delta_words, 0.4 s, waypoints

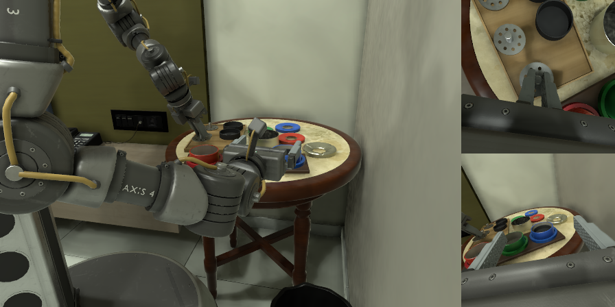R 72 262 678, 38 0 92, 92 0 -38, 110. L -102 337 991, 34 87 36, 73 0 -69, 12. Base. Camera 532, -1 38 92, 100 4 0

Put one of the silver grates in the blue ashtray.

R right 0 L right 61 up 37 near 37 tipaway 1 cw 10 close 11 B500500500
